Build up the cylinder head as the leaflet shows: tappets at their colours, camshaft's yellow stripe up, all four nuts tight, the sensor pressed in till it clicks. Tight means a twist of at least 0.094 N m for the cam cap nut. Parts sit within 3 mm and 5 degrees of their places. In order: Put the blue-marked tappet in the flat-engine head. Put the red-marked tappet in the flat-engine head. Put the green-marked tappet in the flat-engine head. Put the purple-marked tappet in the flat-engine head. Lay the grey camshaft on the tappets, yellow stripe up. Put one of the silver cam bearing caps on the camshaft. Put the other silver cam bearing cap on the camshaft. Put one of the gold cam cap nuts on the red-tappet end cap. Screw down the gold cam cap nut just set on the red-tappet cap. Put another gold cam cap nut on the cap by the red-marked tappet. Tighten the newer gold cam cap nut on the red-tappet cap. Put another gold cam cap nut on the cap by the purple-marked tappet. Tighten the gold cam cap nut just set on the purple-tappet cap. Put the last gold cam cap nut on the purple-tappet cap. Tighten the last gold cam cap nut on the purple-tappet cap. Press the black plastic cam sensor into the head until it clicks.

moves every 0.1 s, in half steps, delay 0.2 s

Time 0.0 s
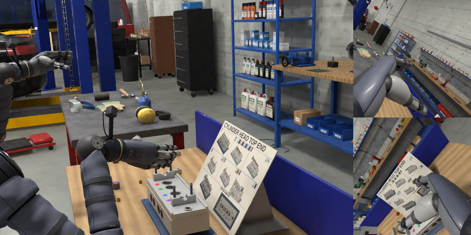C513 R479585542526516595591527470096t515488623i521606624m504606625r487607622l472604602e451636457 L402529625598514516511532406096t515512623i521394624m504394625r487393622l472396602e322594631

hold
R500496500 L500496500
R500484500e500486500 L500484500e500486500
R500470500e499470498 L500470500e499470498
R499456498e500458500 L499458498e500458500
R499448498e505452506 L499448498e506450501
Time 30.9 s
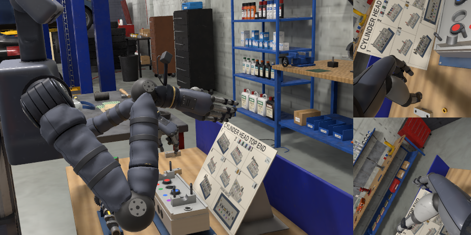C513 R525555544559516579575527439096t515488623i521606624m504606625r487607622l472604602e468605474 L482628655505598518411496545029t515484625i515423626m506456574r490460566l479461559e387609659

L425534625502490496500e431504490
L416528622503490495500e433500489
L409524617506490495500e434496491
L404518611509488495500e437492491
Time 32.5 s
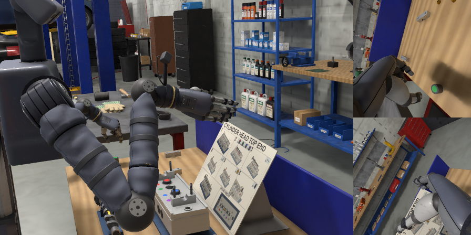C513 R525554544559516579575527439096t515488623i521606624m504606625r487607622l472604602e469605474 L419635726510591539403501523029t515484625i515423626m506456574r490460566l479461559e347604653

hold
hold
L500510500
L501522502
L501536502502500499500
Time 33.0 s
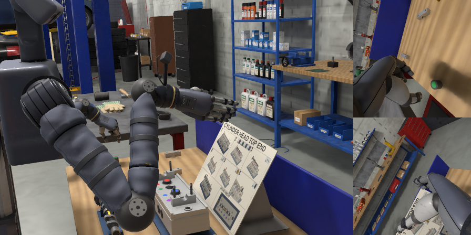C513 R525554544559516579575527439096t515488623i521606624m504606625r487607622l472604602e469605474 L418635727509591540403500522029t515484625i515423626m506456574r490460566l479461559e347604653

L501546504
L499556506
L501558507
L502556509
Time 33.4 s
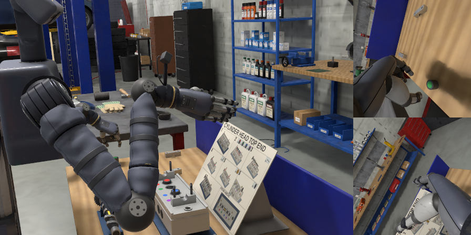C513 R525555544559516579575527439096t515488623i521606624m504606625r487607622l472604602e469605474 L418643727509591540403500522029t515484625i515423626m506456574r490460566l479461559e349606651

L502550509t500495500i500505500
L502540509t500494500i500506500
L502528506t500494500i500506500
L501514504t500495500i500506500
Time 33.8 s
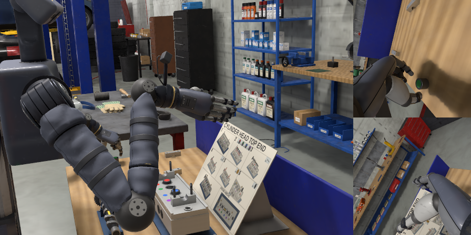C513 R525555544559516579575527439096t515488623i521606624m504606625r487607622l472604602e469605474 L419655729510591540403500522026t515482625i515425626m506456574r490460566l479461559e353608651

Lt500496500i500506500
Lt500496500i500506500
Lt500495500i500507500
L499496498t500499499i500503499
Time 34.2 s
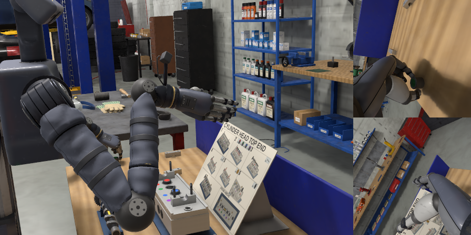C513 R525554544559516579575527439096t515488623i521606624m504606625r487607622l472604602e469605474 L419658730510591540403500522016t515476625i515432626m506456574r490460566l479461559e354608651

L499480498500504500500t500493498i501508497m500500499l500500499
L502460499500506500500t501486496i502514495m500500497r500500497l500500498
L505434493500510500500t501481495i502517495l501500497
L506418485500516500500m500500497r500500497
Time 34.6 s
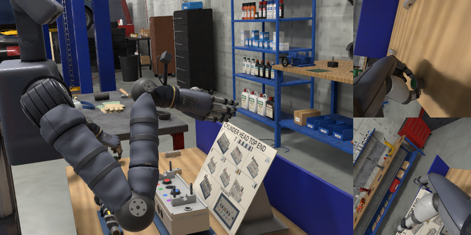C513 R525555544559516579575527439096t515488623i521606624m504606625r487607622l472604602e469605474 L419653730510591540403500525014t515475624i515435625m506456573r490460565l479461559e352607652

L511408471500522500500m500500497r500500497l501499497
L518408458500524500500m500500497r500500497
L525412445498524501500m500500497l500500498
L531420435498526501500m500500497r500500497l500500498
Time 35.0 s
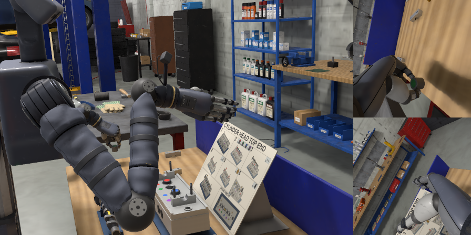C513 R525554544559516579575527439096t515488623i521606624m504606625r487607622l472604602e469605474 L421637726515591539407500536013t515474624i515435625m506456570r490460561l479461555e348602655

L534428427500528500500
L537436420499528498500m500500497r500499497l500499498
L539444416497530500500
L540452412498532501500m500500497l500499499
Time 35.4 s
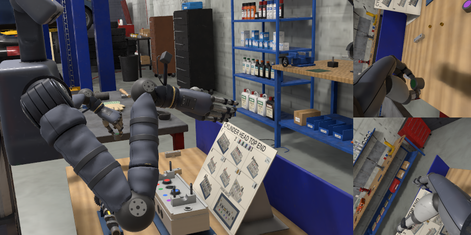C513 R525555544559516579575527439096t515488623i521606624m504606625r487607622l472604602e469605474 L429619709523591535417500556013t515474624i515435625m506456566r491460558l479460553e346599657

L542458411500532500500r499499499l500499499
L544464410499534498500
L544468407497536500500
L545472406497536500500m500499499r500498499l500499499
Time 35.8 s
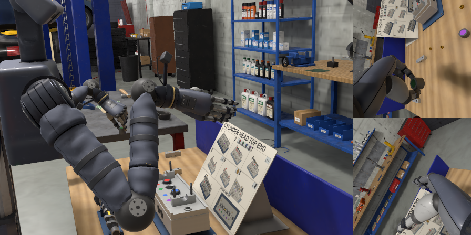C513 R525555544559516579575527439096t515488623i521606624m504606625r487607622l472604602e469605474 L438610690530591529433499574013t515474624i515435625m506456564r490459557l478459551e348597661

L545478406499536498500
L545482406499538498500
L545484406500538500500
L547488405500538500500
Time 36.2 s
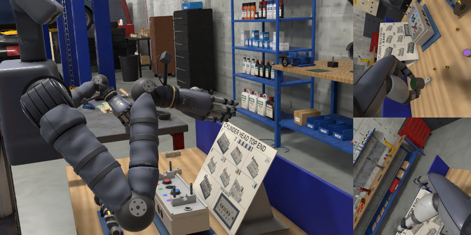C513 R525555544559516579575527439096t515488623i521606624m504606625r487607622l472604602e469605474 L448605669537591519455499589014t515474624i515435625m506455563r490457556l478458551e354593667

L547492405499536498500
L549496403497536500500
L549500403497536500500
L549502403498536497500e591522500
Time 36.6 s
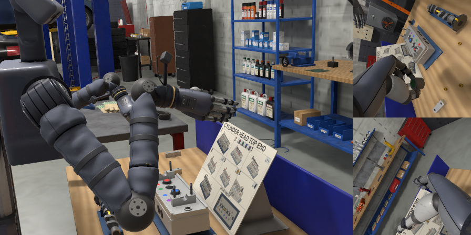C513 R525555544559516579575527439096t515488623i521606624m504606625r487607622l472604602e469605474 L457603651540591510477499597014t515474624i515435625m506455563r490457556l478458551e366589675

L549506403498534497500e599536483
L549510403499532498500e601536474
L547516405499530498500e597534465
L547520405499530498500
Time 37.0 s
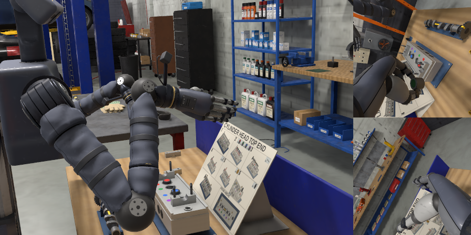C513 R525555544559516579575527439096t515488623i521606624m504606625r487607622l472604602e469605474 L467604630541591499503500600014t515474624i515435625m506455563r490457556l478458551e387595673

L545526406500528500500
L545532409500528500500
L543544413499526498500
L540554418499524498500
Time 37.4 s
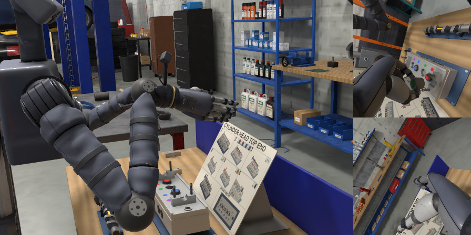C513 R525555544559516579575527439096t515488623i521606624m504606625r487607622l472604602e468605474 L478611607540591489527499596014t515474624i515435625m506455563r490457556l478458551e406601663

L531562432499522498500
L523566449500520500500
L515562470500514500500
L507548487499510498500
